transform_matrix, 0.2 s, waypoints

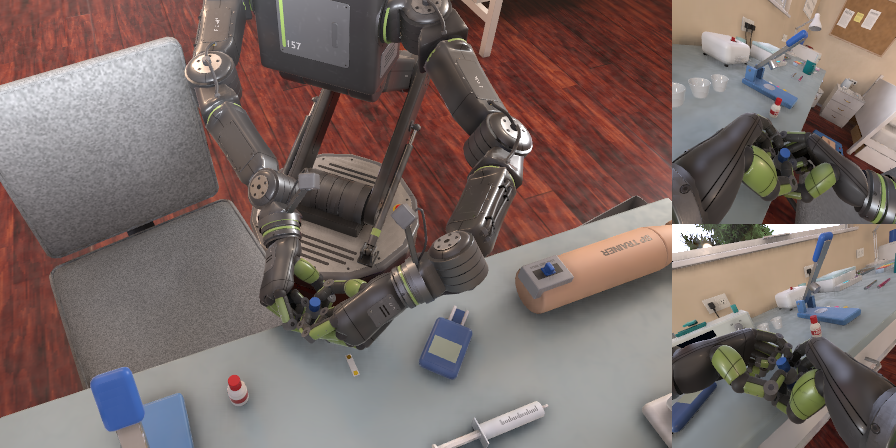R 663 284 15, 22 81 -54, 97 -15 16, 3, tips 20 35 107, 18 60 107, 6 46 61, -10 43 56, -22 41 51. L 662 261 40, -4 -84 -54, -100 6 -2, 13, tips 17 -27 107, 17 -67 108, 7 -44 72, -10 -41 63, -22 -39 57. Camera 1031 474 720, -59 -27 -76, -41 91 -1
right matrix: -0.050 0.975 0.219 0.663 0.562 -0.154 0.812 0.284 0.825 0.163 -0.540 0.015; gripper: 0.003; thumb: 0.020 0.035 0.107; index: 0.018 0.060 0.107; middle: 0.006 0.046 0.061; ring: -0.010 0.043 0.056; little: -0.022 0.041 0.051
left matrix: -0.045 -0.998 -0.037 0.662 -0.535 0.055 -0.843 0.261 0.844 -0.018 -0.536 0.040; gripper: 0.013; thumb: 0.017 -0.027 0.107; index: 0.017 -0.067 0.108; middle: 0.007 -0.044 0.072; ring: -0.010 -0.041 0.063; little: -0.022 -0.039 0.057

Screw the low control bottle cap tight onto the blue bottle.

right matrix: -0.050 0.974 0.219 0.662 0.563 -0.154 0.812 0.284 0.825 0.164 -0.541 0.015; gripper: 0.000; thumb: 0.020 0.056 0.093; index: 0.022 0.043 0.097; middle: 0.006 0.045 0.063; little: -0.021 0.041 0.051
left matrix: 0.079 -0.992 0.102 0.663 -0.502 -0.128 -0.856 0.261 0.862 0.017 -0.507 0.041; gripper: 0.012; index: 0.017 -0.066 0.108; middle: 0.007 -0.044 0.074; ring: -0.010 -0.041 0.064; little: -0.021 -0.039 0.059
